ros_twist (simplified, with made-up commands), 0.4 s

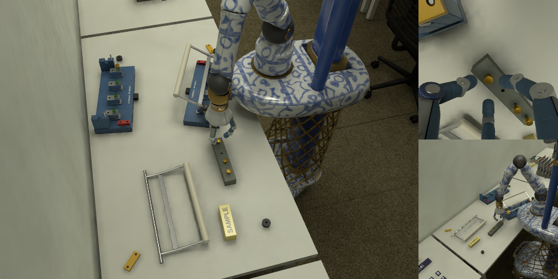R 328 215 81, 0 0 -100, -35 94 0, 36, tips 0 -26 147, 22 13 147, -22 13 147. Base. Camera 575 1054 1158, -15 -60 -78, -97 25 0

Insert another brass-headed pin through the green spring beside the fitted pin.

twist: {linear: {x: -0.002, y: -0.003, z: -0.065}, angular: {x: 0.00, y: 0.00, z: 0.00}}
gripper: {position: 0.036}
thumb: {thumb_x: 0.000, thumb_y: 0.000, thumb_z: 0.000}
index: {index_x: 0.000, index_y: 0.000, index_z: 0.000}
middle: {middle_x: 0.000, middle_y: 0.000, middle_z: 0.000}
cmd_vel: {linear: {x: 0.000, y: 0.000}, angular: {z: 0.000}}
